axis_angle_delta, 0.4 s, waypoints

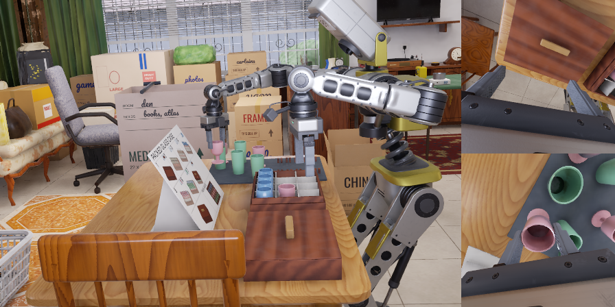R 548 -355 891, 1 0 -100, -82 -58 -1, 52. L 377 460 1012, 0 0 -100, -3 -100 0, 110. Base. Camera 642 1634 1354, -7 -97 -25, -99 9 -6

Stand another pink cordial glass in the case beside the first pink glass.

right position: -2.4 5.4 5.7; rotation: -0.09 0.99 0.06 0.1; gripper: 4.4
left position: 0.0 0.0 0.0
base: 0.0 0.0 0.0
